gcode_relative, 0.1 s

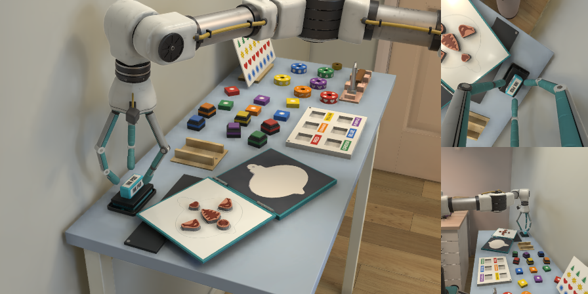R 699 139 61, 9 1 -100, 100 4 9, 49, tips 0 -30 199, 26 16 200, -27 16 200. Base. Camera 169 902 648, 36 -79 -50, -91 -41 0

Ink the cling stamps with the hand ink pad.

G91 G1 X0.4 Y-0.4 Z0.5 A0.2 B0.0 C-0.3 S47.4
